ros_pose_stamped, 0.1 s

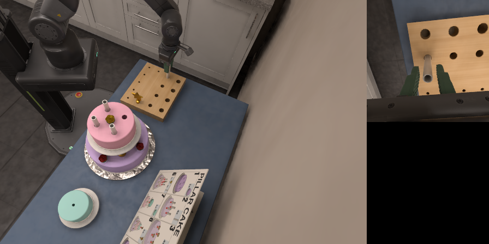R 506 -73 105, 0 0 -100, -50 -87 0, 29. Base. Camera 427 -753 869, 14 46 -88, 99 -9 11
pose: {position: {x: 0.5061, y: -0.0727, z: 0.1047}, orientation: {x: -0.967, y: 0.256, z: 0.002, w: 0.000}}
gripper: {position: 0.0293}
base: {forward: 0.0000, left: 0.0000, turn_left: 0.000}

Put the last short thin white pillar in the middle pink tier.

pose: {position: {x: 0.5064, y: -0.0728, z: 0.1048}, orientation: {x: -0.967, y: 0.256, z: 0.002, w: 0.000}}
gripper: {position: 0.0083}
base: {forward: 0.0001, left: 0.0002, turn_left: 0.000}
